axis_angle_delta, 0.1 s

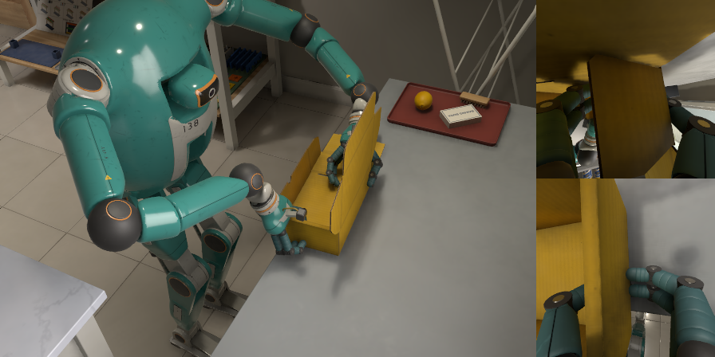R 472 -123 810, 40 23 -89, 8 -97 -21, 6, tips 0 -14 129, 12 9 129, -12 10 130. L 505 92 832, 21 -86 -47, 97 13 19, 75, tips 0 48 145, 12 -42 145, -12 -46 147. Base. Camera 896 -901 1835, -40 62 -68, 88 47 -8

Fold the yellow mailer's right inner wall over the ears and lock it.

right position: 0.1 -0.1 -0.4; rotation: -1.00 -0.09 0.00 7.3; gripper: 0.0; thumb: 0.0 0.6 -0.4; index: 0.0 -0.6 -0.3; middle: 0.0 -0.5 -0.1
left position: -0.1 0.2 -1.6; rotation: 0.77 -0.64 0.02 1.7; gripper: 7.5; thumb: 0.0 -0.2 0.0; index: 0.0 -0.3 0.2; middle: 0.0 0.0 0.0
base: 0.0 0.0 0.0
